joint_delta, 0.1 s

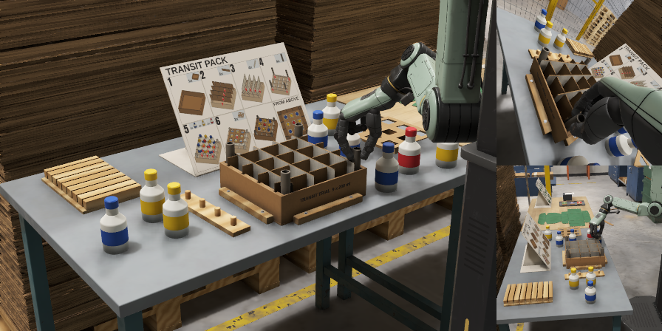R joints 34 -10 107 37 -85 -74, 426 -79 116, 4 1 -100, 77 64 3, 12, tips 19 40 148, 30 71 150, 7 71 149, -14 52 67. Torso joints 828. Base. Camera -815 994 780, 78 -48 -39, -53 -85 -2

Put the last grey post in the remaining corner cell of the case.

R500500499500501499501t500499500i500501500m500501500r500500500 B500500500
